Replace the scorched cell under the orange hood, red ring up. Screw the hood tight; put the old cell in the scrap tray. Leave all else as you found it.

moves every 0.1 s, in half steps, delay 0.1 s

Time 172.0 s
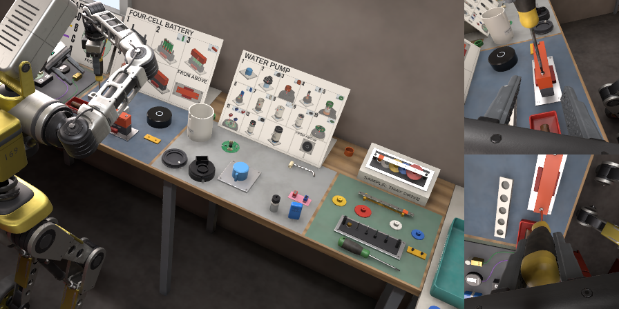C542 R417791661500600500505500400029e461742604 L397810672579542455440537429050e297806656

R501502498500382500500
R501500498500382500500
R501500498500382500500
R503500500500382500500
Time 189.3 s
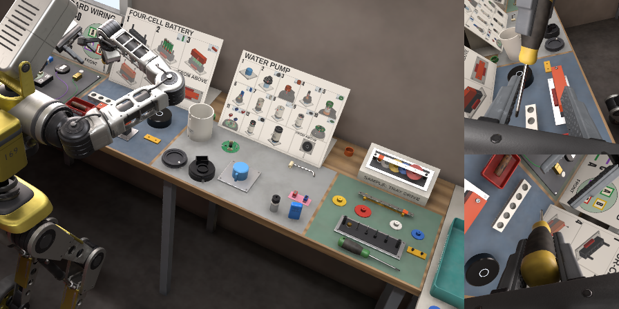C542 R424782670481579559454440566029e483750586 L409787678579542455440537429050e313799668

R499496502
R497498500501498498500 L499498502
hold
L504502498
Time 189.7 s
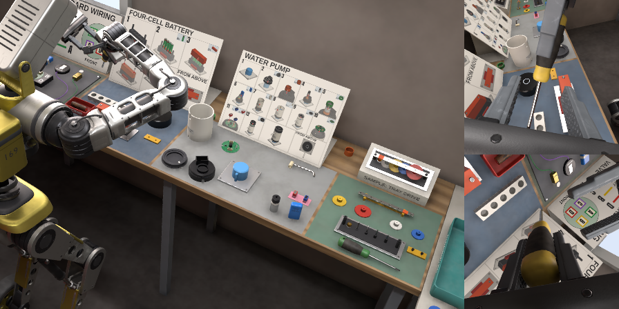C542 R424781670477576561436441549029e485752584 L412781680579542455440537429050e318795670

L523514485
L543526474
L555530468
L551526470
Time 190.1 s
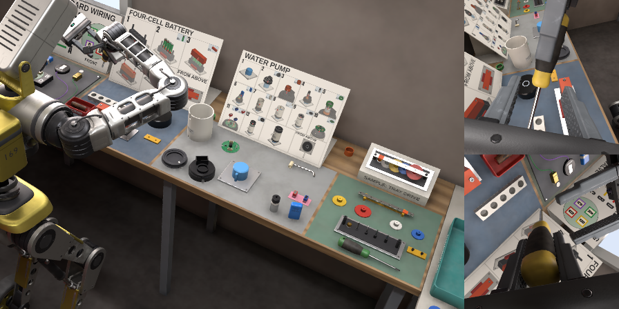C542 R424781670477576561436441549029e485752584 L417783677579542455440537429050e320797670

R500500500 L531516482
L511506493
hold
L500500500500500500460
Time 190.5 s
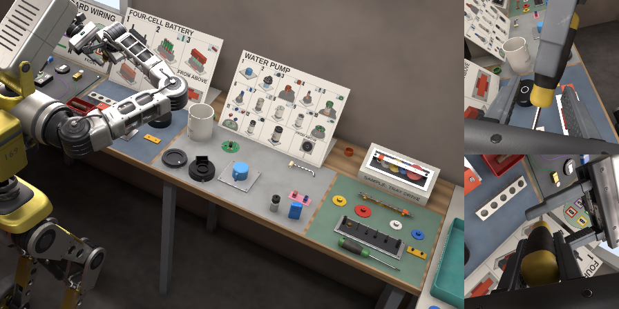C542 R424781670477576561436441549029e485752584 L425787673579542455440537429050e325799670

L499500502500500500460
L499500502500500500460
hold
hold
L500500500500500500460
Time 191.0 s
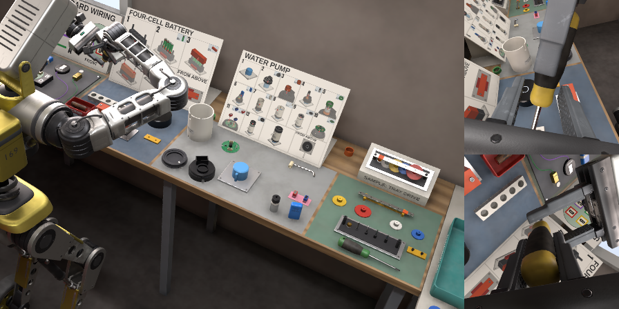C542 R425781670477576561436441549029e485752584 L424787673579542455440537429027e325799670

L500498500500500500490
L500498500500500500490
L500498500500500500490
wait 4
R500502500500498500527
hold
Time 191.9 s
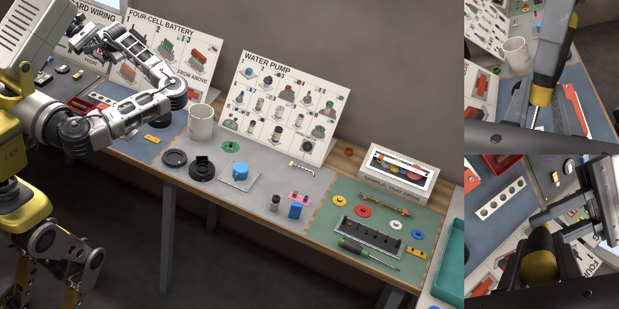C542 R425781670477575561436440549029e485752584 L424787673579543455440537429025e325799670

hold
hold
R504482485
R515452460
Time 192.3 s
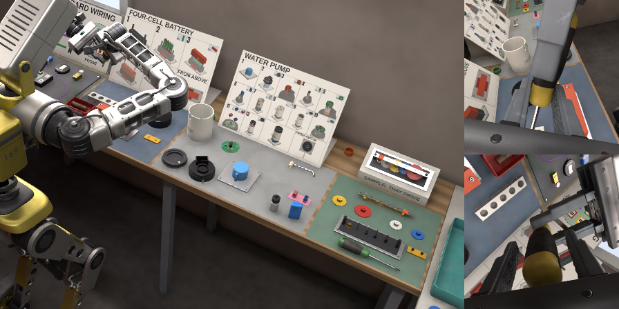C542 R425781670476576561436441549056e485752584 L424787673579542455440537429025e325799670

R523432441
R526432435500500500504
R530448431498500499518 L480504515497490510500
R539472423e526492425 L442510540491474526500
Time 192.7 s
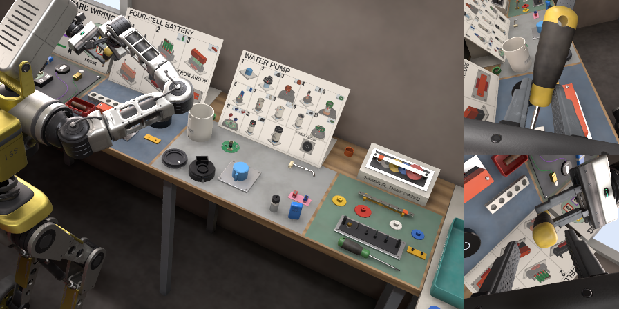C542 R430768657476575562436440548071e489748575 L424787673579543455440536429025e325799670

R544488417500500500516 L417512558485464537500
R546496414 L409512562484462541500
R538502433 L409512562485462542500
R519502469 L407512561485460542500
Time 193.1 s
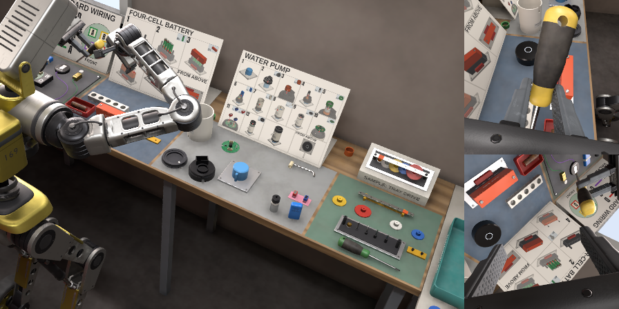C542 R439765640477575562436440548090e495749557 L406790685574560470455512412025e312793670

L407514561484460541500
L406514562484460541500
R500502500 L407512561485460540500
L406510559490456536500
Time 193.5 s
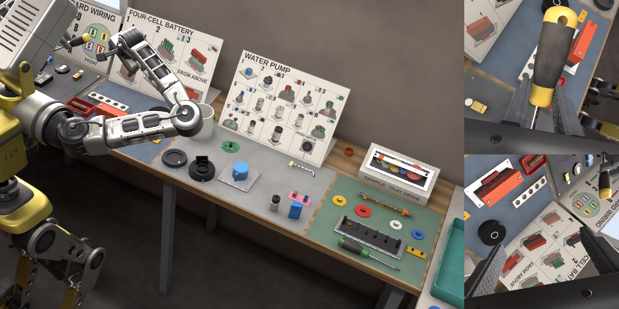C542 R441765638477575561436441549090e496750552 L385793699559578482484490402025e302784670

L406510562494452532500
L406510562498450527500
L408510563502448525500
L406508562504446527500
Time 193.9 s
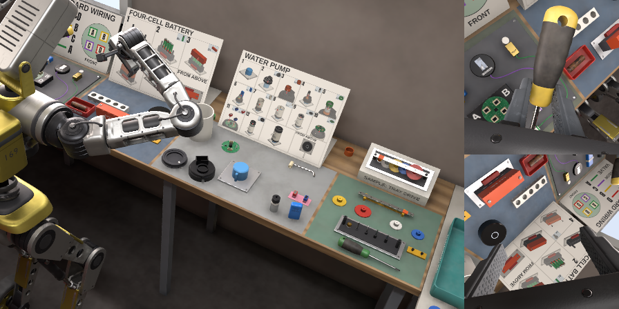C542 R441765638477576561436441549090e496750552 L364795712544590498523486404025e295778668

L404508561502446525500
L406508562503446524500
L404508561502446525500
L404506558502446525500
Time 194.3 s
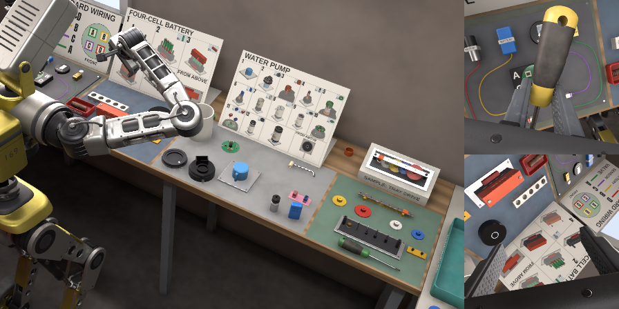C542 R441765638477576561436441549090e496750552 L343797725523596513562496421025e291774666

L426504545503460521500
L466502521502482510500
hold
L503500500502500501500
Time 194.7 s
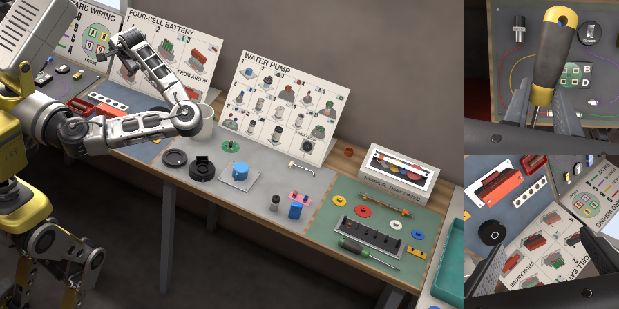C542 R441765638477576561436441549090e496750552 L331798733509598518579505438025e291773666

hold
L500500500
B499500497
B497500490
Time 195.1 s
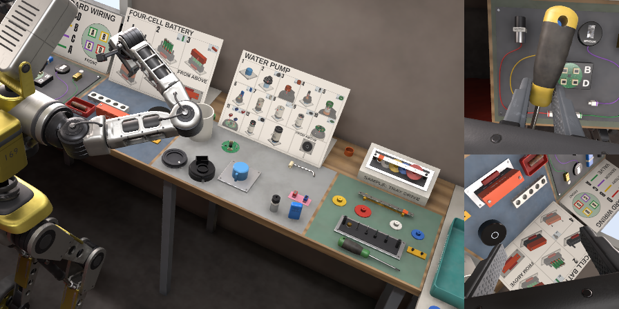C542 R441765638477576561436441549090e496750552 L331798733508598519578505438025e291773666

B495500480
L503498500 B492500470
R501500498 B489500460
B486501451
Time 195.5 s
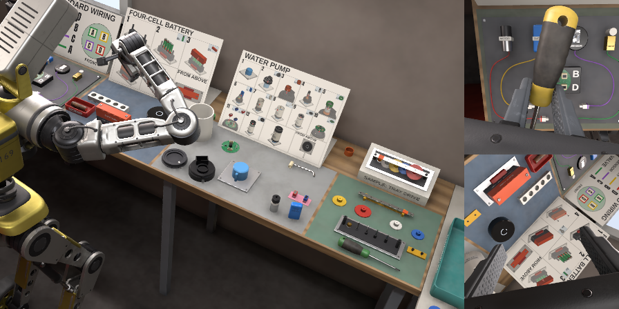C542 R444765630481576563440441553090e494750543 L342798733509598518574505433025e296773669

L501498498 B484501443
R501498498 B483501437
B481501431
R501500498 L503498500 B480501426
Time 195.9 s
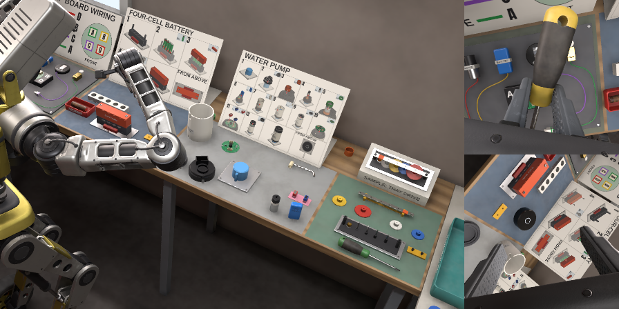C542 R451765610493576565450441563090e485750517 L368798730512598516561505421025e311773675

B479502423
B478502422
B478502421
L498500499 B479501422
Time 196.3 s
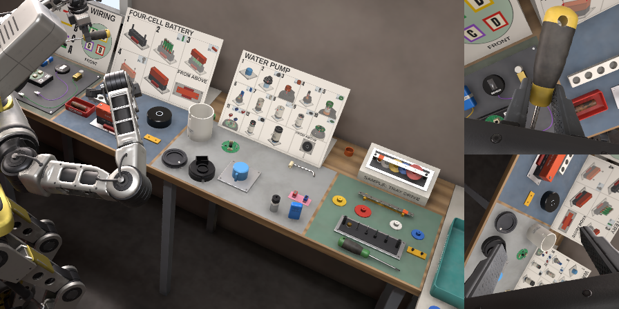C542 R454765583508575565466441573090e466750485 L402798718516598513540505409025e333773678

B480501425
B481501429
B482501434
B484501440
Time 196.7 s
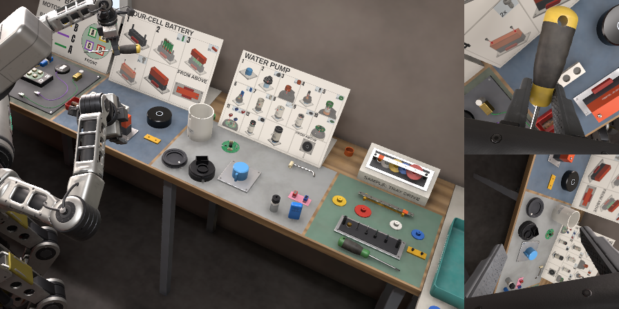C542 R451765556523575562484441579090e440750458 L431798700518598509519505402025e355773677

B486501448
L499500502 B488501457
R500500503 B490500466
B493500476
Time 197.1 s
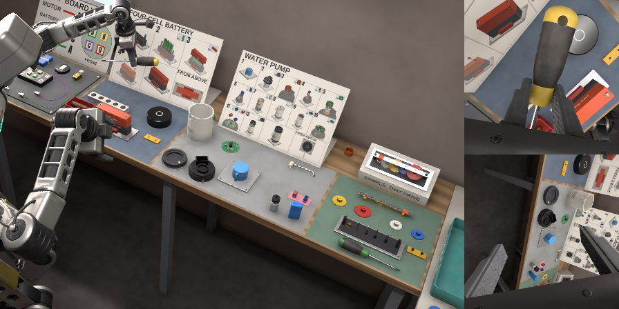C542 R445765540532575558496441580090e418750443 L447798685519598506504505400025e370773673

L499500502 B497500487
R500500503 L497500503 B501500494
B508500493
B518500485
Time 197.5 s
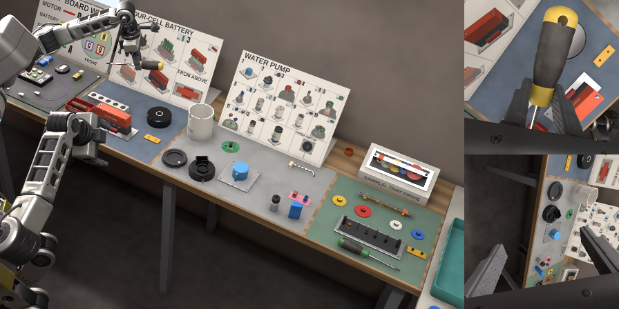C542 R444765536534575556499441581090e411750440 L451798681520598505500505400025e374773671

B529499475
R504502498 L507502498 B540499466
R503502497 B548498458
B555498452
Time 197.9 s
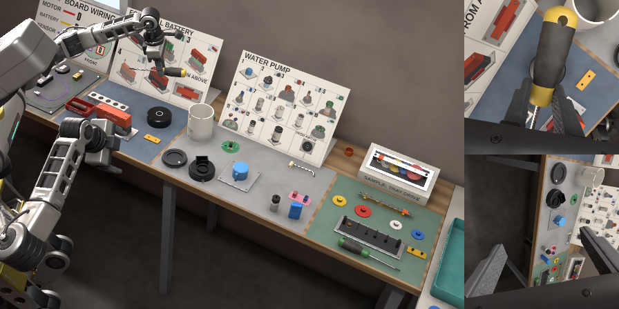C542 R457765528539575553505441580090e416750436 L476798672520598503491505401025e395773669

B560497448
B564497445
L501500498 B566496443
B566496443
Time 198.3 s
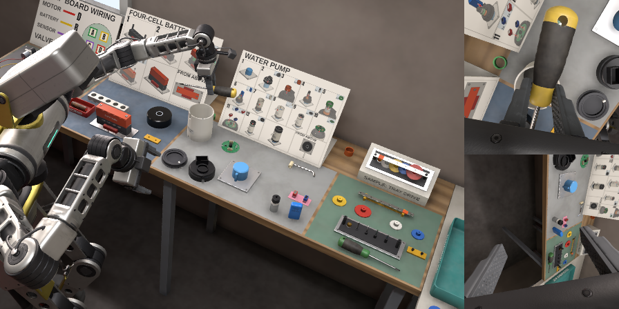C542 R480765510547576546518441578090e423750426 L522798649520598500475505403025e440773660

B564497444
B560497447
B555497452
B549498458
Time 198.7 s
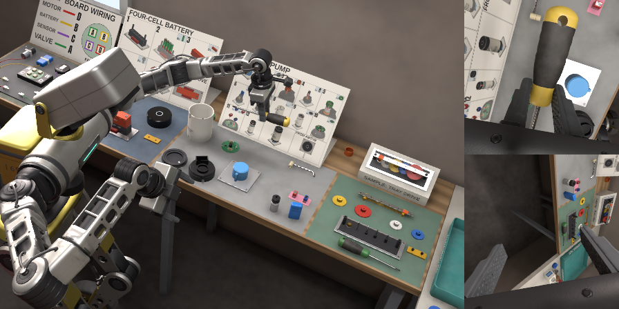C542 R500765488553576538531441574090e430750414 L565798618520598497460505409025e486773642

B541499465
B531499473
L497498503 B520499482
L495496503 B509500491
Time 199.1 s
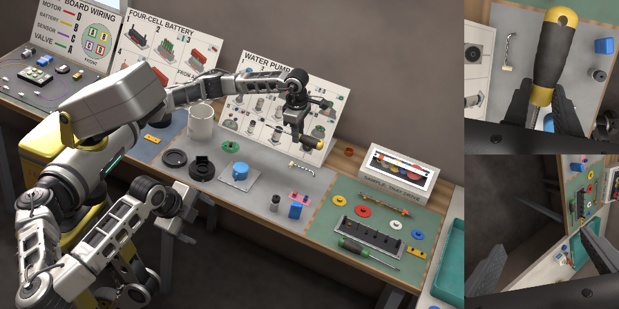C542 R510766473557576532539441571090e434750406 L588798596519598495451505413025e514773626

R497498503
hold
hold
hold
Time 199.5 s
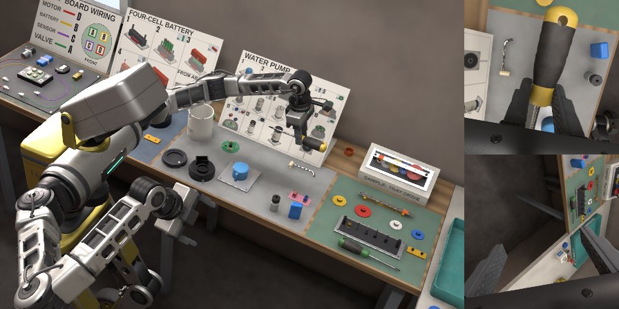C542 R510765472557575532539441570090e434750405 L589798594520598495450505414025e518773624

hold
hold
L505538509500498500500
L510576519
L512590526500498500500
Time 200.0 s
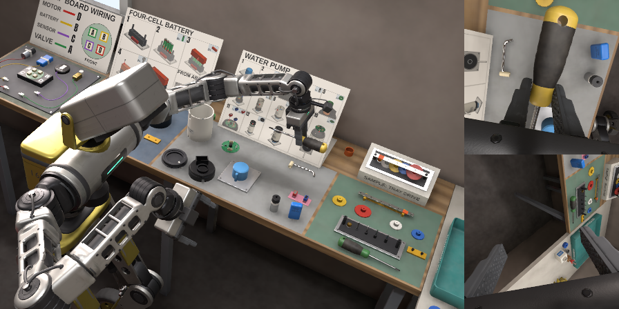C542 R510765472557575532539441570090e434750405 L589801595520598495450505413025e517774624

L511586525500496500500
L509586523
L511588525500498500500
L510590522500496500500
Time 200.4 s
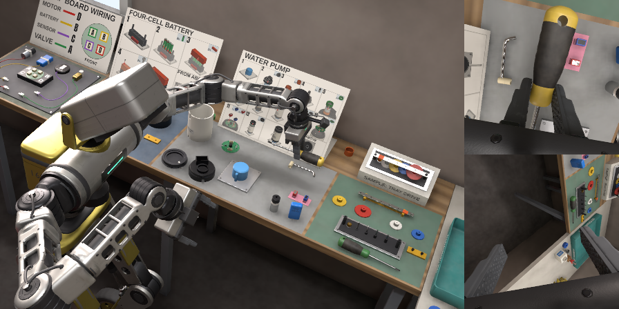C542 R511765472557575532539441570090e434750405 L592820600519598495452505412025e514778627

L507590516
L504586508
L500578503
L500556500
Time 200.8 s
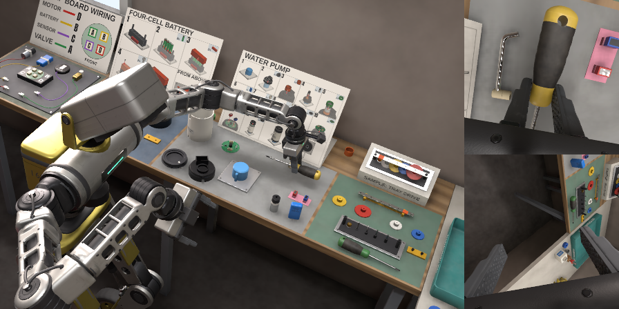C542 R511765472557576532539441570090e434750405 L593840604519598496454505411025e513783626

L500534500
L500516500
hold
hold
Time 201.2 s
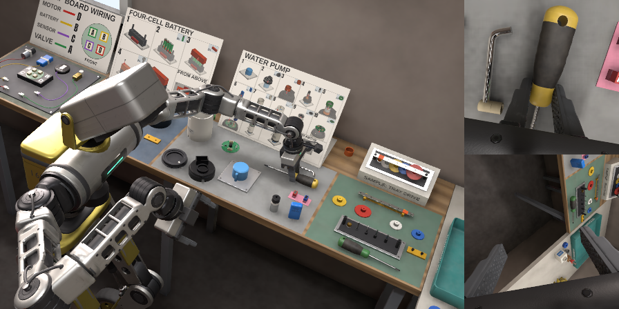C542 R510765472557575532539441570090e434750405 L593849604520598496454505411025e513786625

L500502500500500500506
L500500500500500500515
L500500500500500500505
hold
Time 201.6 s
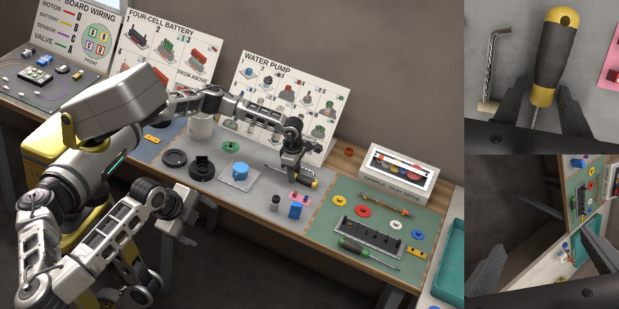C542 R511765472557576532539441570090e434750405 L593849604520598496454505412040e513786625

hold
L500500500500500500514
hold
L499496502
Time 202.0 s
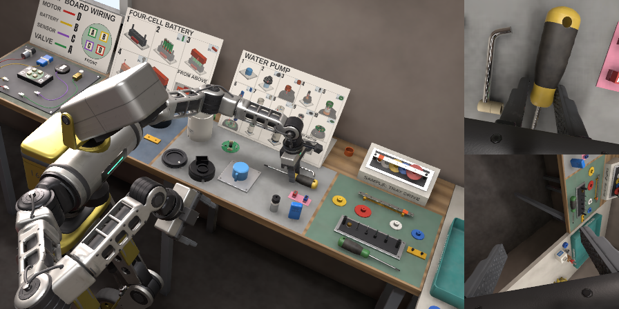C542 R511765472557576532539441570090e434750405 L593849604520598496454505412032e513786625

L492464501
L484428500500500500508
L474412494
L464418483500500500512
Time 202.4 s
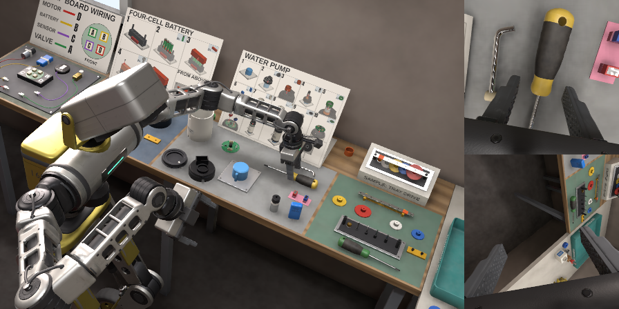C542 R511765472557576532539441570090e434750405 L592841604520598496454506412052e512783628

L458424472
L453426466499500502513
L451428462
L450428460499500502513
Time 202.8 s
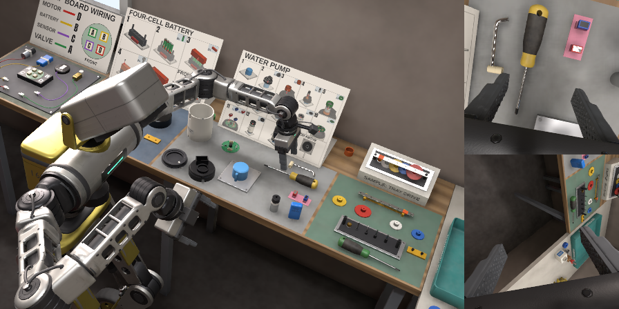C542 R511765472557576532539441570090e434750405 L583823599520598496454506411077e508776633

L451430462
L454434464
L472460477
L491486492
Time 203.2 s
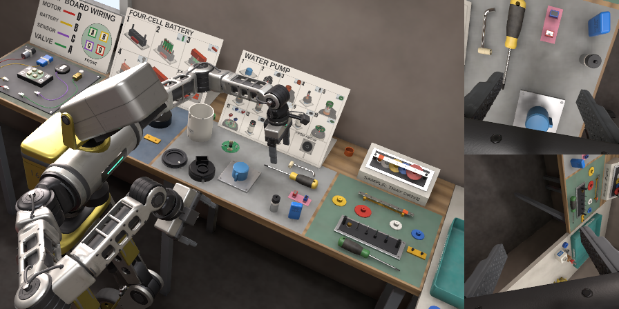C542 R511765472557576532539441570090e434750405 L572808590520598495454505411090e506772635

hold
L500502500500500500500
hold
hold
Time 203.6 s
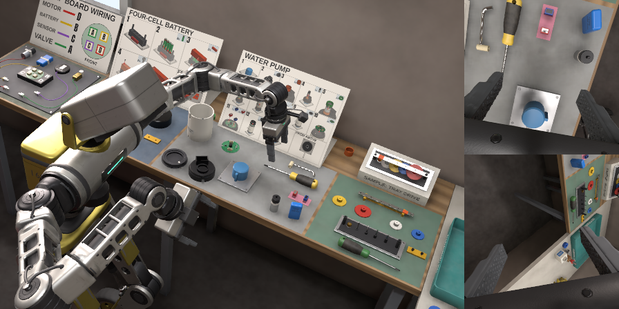C542 R511765472557576532539441570090e434750405 L571806589520598495454505411090e506772635

hold
hold
hold
hold
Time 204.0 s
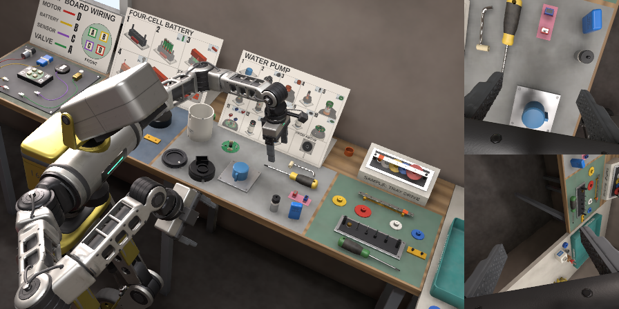C542 R511765472557576532539441570090e434750405 L571806589520598496454505411090e506772635

hold
hold
hold
hold
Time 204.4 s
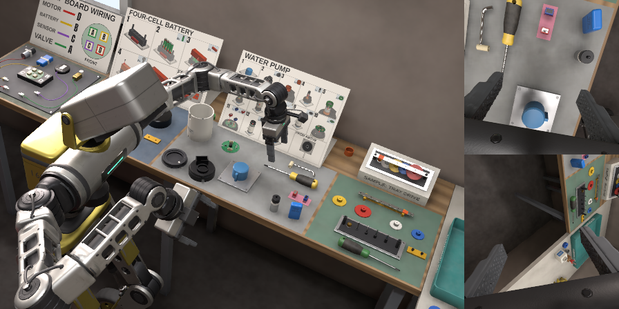C542 R511765472557576532539441570090e434750405 L571806589520598495454505411090e506772635

done
